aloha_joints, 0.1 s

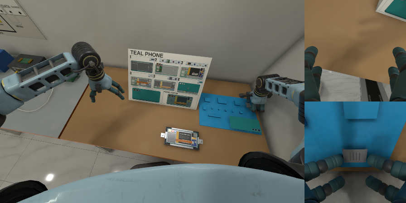R joints 66 60 -113 42 95 -52 5, 412 -653 10, -9 -29 -95, 96 -28 0, 30, tips 18 -23 109, 19 23 109, -19 23 109, -19 -23 109. L joints 70 44 -77 104 -104 93 -31, 462 159 189, 0 0 -100, 0 -100 0, 112, tips 19 66 131, 19 -66 131, -19 -66 131, -19 66 131. Torso joints 782. Base. Camera 122 -9 666, 51 -6 -86, -11 -99 0
[1.225, 0.765, -1.342, 1.823, -1.819, 1.615, -0.547, 1.00, 0.019, 0.066, 0.131, 0.019, -0.066, 0.131, -0.019, -0.066, 0.131, -0.019, 0.066, 0.131, 1.152, 1.041, -1.969, 0.727, 1.658, -0.913, 0.090, 0.27, 0.018, -0.023, 0.109, 0.019, 0.023, 0.109, -0.019, 0.023, 0.109, -0.019, -0.023, 0.109, 0.782, 0.000, 0.000, 0.000]

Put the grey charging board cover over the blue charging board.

[1.225, 0.765, -1.342, 1.823, -1.819, 1.615, -0.547, 1.00, 0.019, 0.066, 0.131, 0.019, -0.066, 0.131, -0.019, -0.066, 0.131, -0.019, 0.066, 0.131, 1.153, 1.041, -1.969, 0.728, 1.658, -0.912, 0.092, 0.22, 0.018, -0.018, 0.109, 0.019, 0.018, 0.109, -0.019, 0.018, 0.109, -0.019, -0.018, 0.109, 0.782, 0.000, 0.000, 0.000]
